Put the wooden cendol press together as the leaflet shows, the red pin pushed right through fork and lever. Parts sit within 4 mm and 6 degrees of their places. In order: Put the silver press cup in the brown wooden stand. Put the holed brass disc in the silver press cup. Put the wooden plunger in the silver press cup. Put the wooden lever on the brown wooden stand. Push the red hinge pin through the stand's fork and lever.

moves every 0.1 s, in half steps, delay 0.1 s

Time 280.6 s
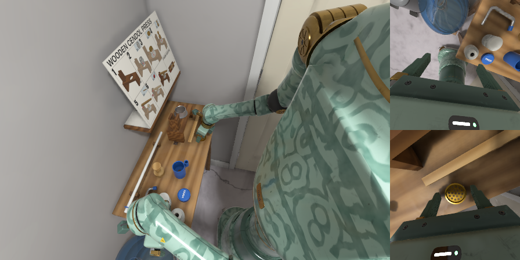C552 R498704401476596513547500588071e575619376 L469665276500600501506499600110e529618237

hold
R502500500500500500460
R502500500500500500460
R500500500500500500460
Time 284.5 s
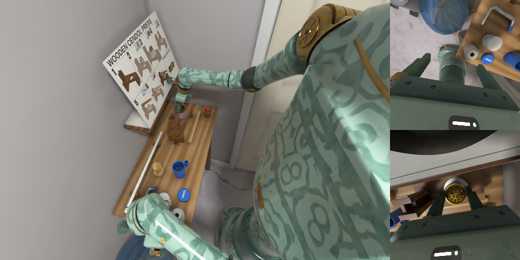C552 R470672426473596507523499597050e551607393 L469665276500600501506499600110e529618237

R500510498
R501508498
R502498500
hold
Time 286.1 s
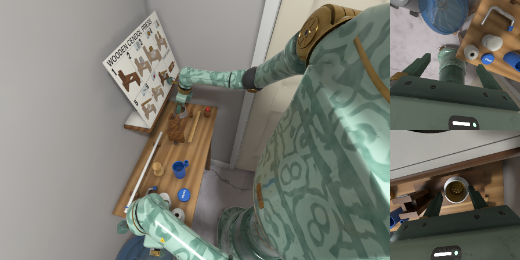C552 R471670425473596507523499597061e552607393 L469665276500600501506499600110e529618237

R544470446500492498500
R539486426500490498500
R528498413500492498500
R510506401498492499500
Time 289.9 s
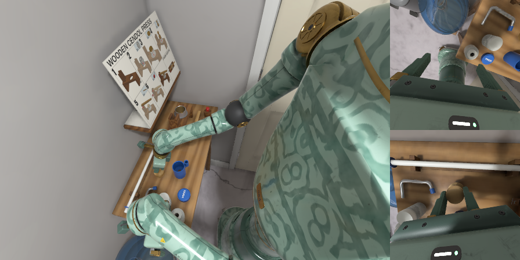C552 R445690348466594499496500600038e532616358 L469665276500600501506499600110e529618237

hold
hold
R505480505
R511458512
R526442529
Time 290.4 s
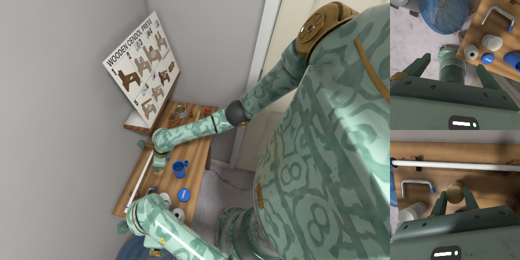C552 R446688348466594499496499600038e533616358 L469665276500600501506499600110e529618237

R540436546500500498500
R553438563501500496500
R557444570501500496500
R560452574499500494500
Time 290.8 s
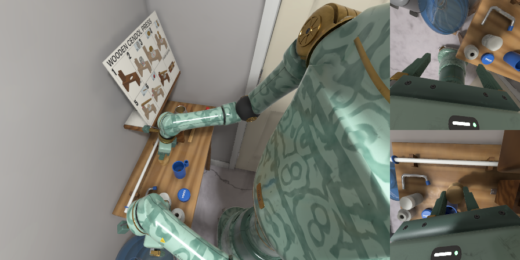C552 R454675359467594499496499600038e543619366 L469665276500600501506499600110e529618237

R561456578498500492500
R561456579498500492500
R559458580498500492500
R557460580498500492500
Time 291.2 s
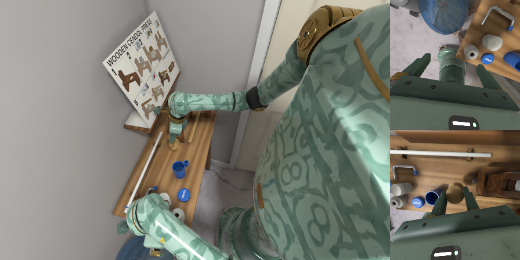C552 R466665374471596498496500600038e554617378 L469665276500600501506499600110e529618237

R556460583500500492500
R551462588500500494500
R542464593
R526466596
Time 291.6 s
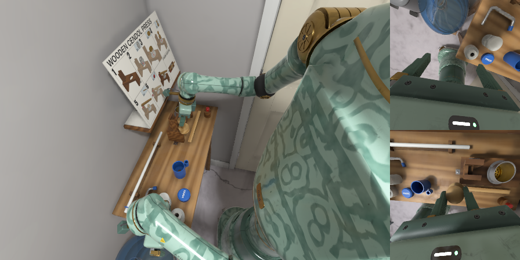C552 R477657392475597498496501600038e562612389 L469665276500600501506499600110e529618237

R512468598500502500500
R492474599501502506500
R476480595502502510500e480482517
R466492585503502512500e468490506
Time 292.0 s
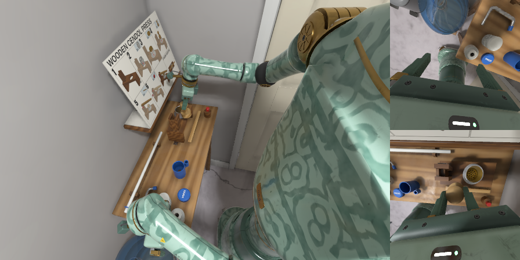C552 R478652412473596498496501600038e564605398 L469665276500600501506499600110e529618237

R463504573503502512500e463494501
R471520550
R483528529501500506500
R492520510
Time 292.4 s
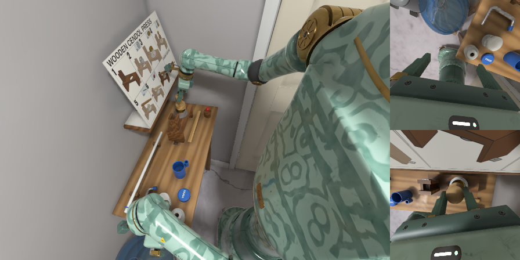C552 R471654425468595499497500600038e557603399 L469665276500600501506499600110e529618237

R499508502
hold
hold
hold
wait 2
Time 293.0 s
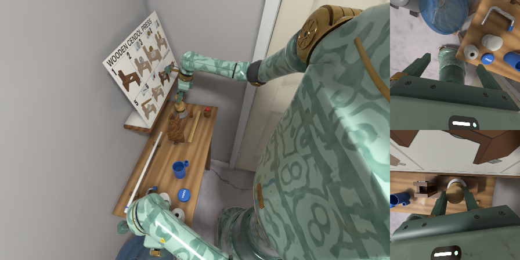C552 R471655426466594499497500600038e556604398 L469665276500600501506499600110e529618237

R500502498
R500506498
R500508498
R500510498
R500510498
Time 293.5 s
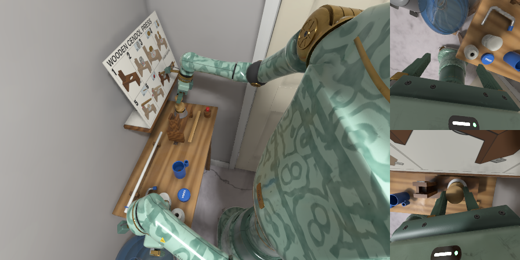C552 R470657426466594499497500600038e556604398 L469665276500600501506499600110e529618237

R500510500
R500510500
R500510500
R500510500
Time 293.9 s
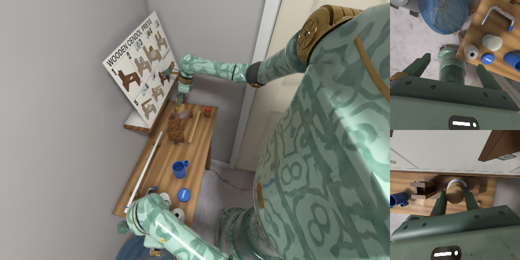C552 R470659426466594499497500600038e555605397 L469665276500600501506499600110e529618237

R502510500
R501510498
R500510498
R500510500
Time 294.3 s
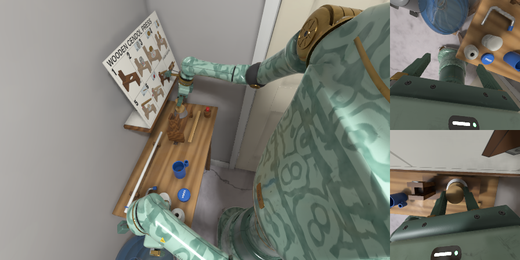C552 R470662426466594499497500600038e555605396 L469665276500600501506499600110e529618237

R500508500
R502510500
R502510500
R502510500
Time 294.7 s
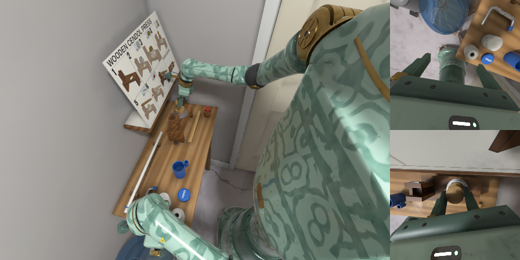C552 R470664426466594499497500600038e555606396 L469665276500600501506499600110e529618237

R500510500
R500510500
R500510500
R502510500
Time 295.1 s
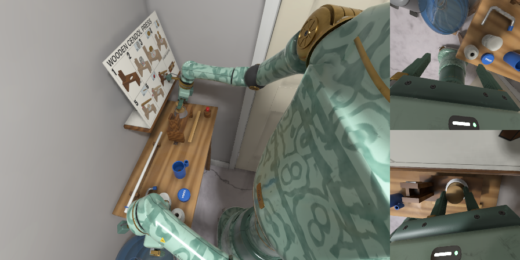C552 R470666426466594499497500600038e554606395 L469665276500600501506499600110e529618237

R501510498
R501510498
R500510500
R500510500
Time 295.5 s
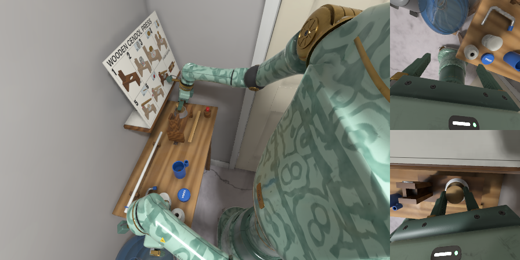C552 R470669426466594499497500600038e554607395 L469665276500600501506499600110e529618237

R500510500
R500510500
R500510500
R500510500
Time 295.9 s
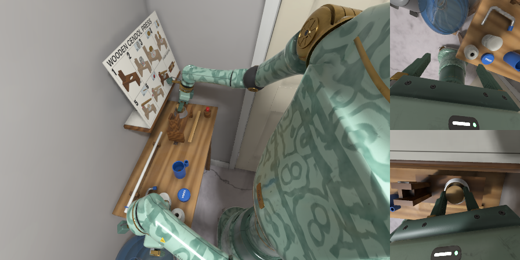C552 R470671426466594499497500600038e553607394 L469665276500600501506499600110e529618237

R502510500
R502508500
R500500500
hold
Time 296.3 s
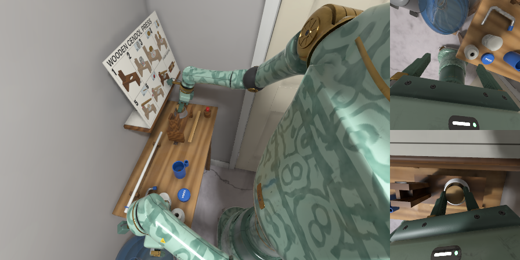C552 R470672426466594500497499600038e552607394 L469665276500600501506499600110e529618237

hold
R502500500
hold
hold
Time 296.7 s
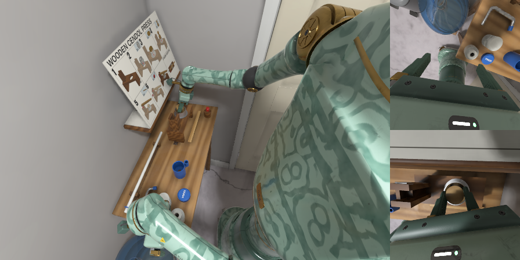C552 R470672426466594499497500600038e552607394 L469665276500600501506499600110e529618237

R502500500500500500520
hold
hold
hold
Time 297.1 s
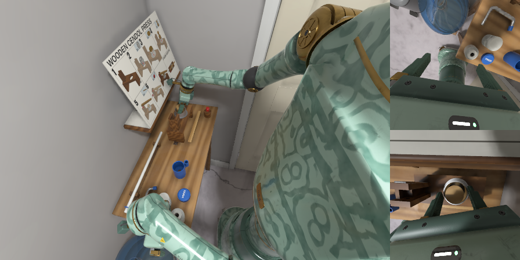C552 R470672426466594499497499600058e553607394 L469665276500600501506499600110e529618237

hold
R508484498
R517464496501496498472
R531458490503486497500
R540466480507474494500
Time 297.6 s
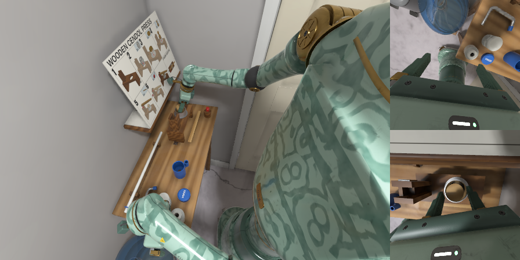C552 R472669426467594500496499600038e555607395 L469665276500600501506499600110e529618237

R547482472506466492500
R544496468508462490500
R538508472508460490500
R534514471506460490500
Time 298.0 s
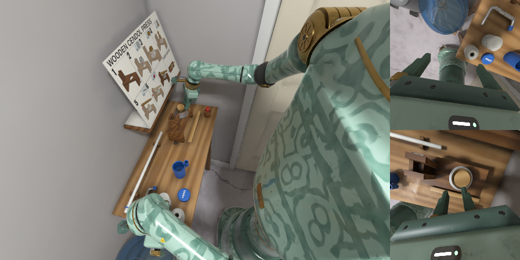C552 R480665421471596498474494596030e564605398 L469665276500600501506499600110e529618237

R532520471506462492500
R528522472506462492500
R525526475508462492500
R519528477508462492500
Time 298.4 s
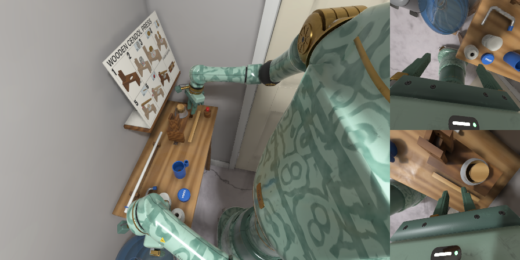C552 R487669415478598496448492585030e568605399 L469665276500600501506499600110e529618237

R515532478506462490500e496508491
R514534480506462490500
R510534481508462492500
R506534482509462494500
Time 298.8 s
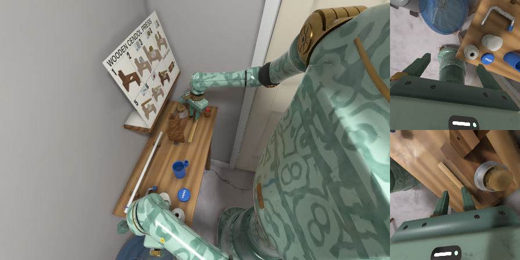C552 R490675411486599496426492567030e568606398 L469665276500600501506499600110e529618237

R500536485508462492500
R497538486506462492500
R491534490507464494500
R488528493507470496500
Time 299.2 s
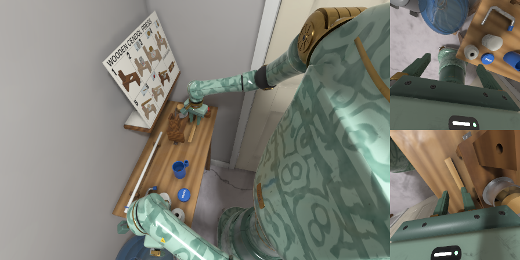C552 R491683408492600499410494544030e563608395 L469665276500600501506499600110e529618237

R484522496505476497500
R486518495503480497500
R491512498504488499500
R498504499502496500500
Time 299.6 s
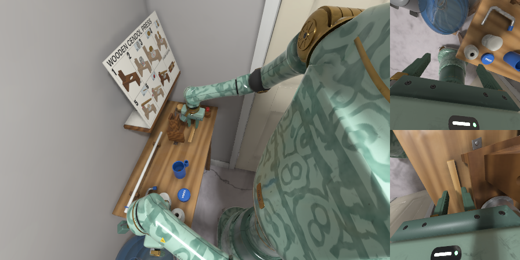C552 R488688406495600502404495526030e558609393 L469665276500600501506499600110e529618237

hold
hold
hold
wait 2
R498516500
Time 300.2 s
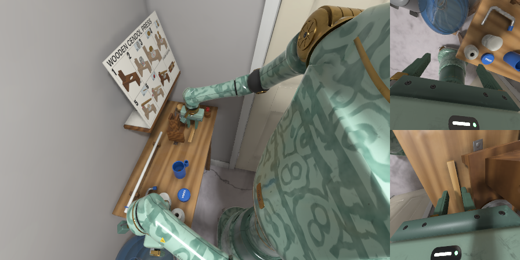C552 R487689406496600502403495524030e557609393 L469665276500600501506499600110e529618237

R498530500500500502500
R496538501
R497538503
R498538500
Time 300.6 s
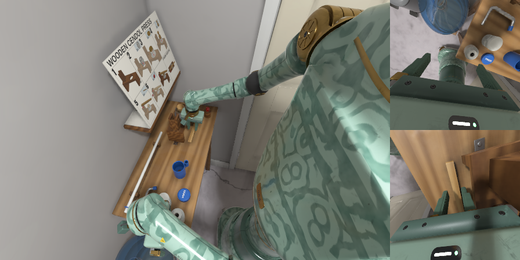C552 R487694407495600502403494524030e555610391 L469665276500600501506499600110e529618237

R498534500
R498532500
R498528500
R500518500
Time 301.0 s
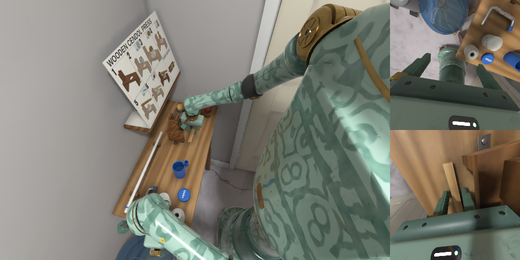C552 R486702407495600502403495524030e550611387 L469665276500600501506499600110e529618237

hold
hold
R502498500500500500470
hold
